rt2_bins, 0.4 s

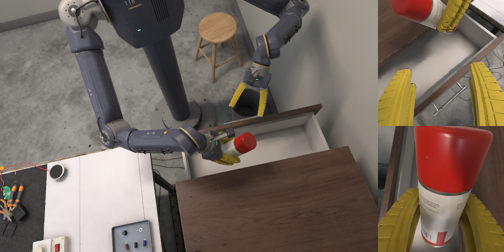R 660 43 236, 22 58 -78, 95 -33 3, 63. L 550 165 270, 45 -54 -71, -77 -64 0, 88. Camera 863 -124 1118, -39 7 -92, 44 89 -12

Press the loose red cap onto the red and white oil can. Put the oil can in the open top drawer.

0 105 116 102 74 145 128 132 79 145 80 125 126 122 52
